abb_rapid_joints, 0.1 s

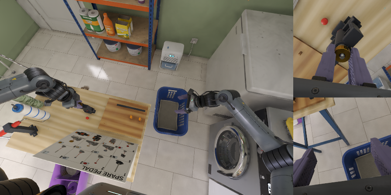R joints 50 40 -72 75 -57 12 -149, 498 -136 94, -3 65 -76, 99 -8 -11, 94. L joints 85 82 -113 110 -64 -10 54, 342 463 149, 0 0 -100, 88 47 0, 26. Torso joints 538. Base. Camera 214 13 845, 35 8 -93, 23 -97 0
T_ROB_R: MoveAbsJ [50.5,39.6,-71.9,75.1,-57.0,11.9,-148.6], vmax, fine, tool0;
T_ROB_R: g_MoveTo 94.0;
T_ROB_L: MoveAbsJ [84.9,82.1,-112.5,110.2,-64.1,-10.0,54.1], vmax, fine, tool0;
T_ROB_L: g_MoveTo 25.6;
Set_torso [537.6];
Set_base [0.0,0.0,0.0];

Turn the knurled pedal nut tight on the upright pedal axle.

T_ROB_L: MoveAbsJ [88.1,81.9,-116.1,110.2,-63.5,-9.8,28.7], vmax, fine, tool0;
T_ROB_L: g_MoveTo 17.3;
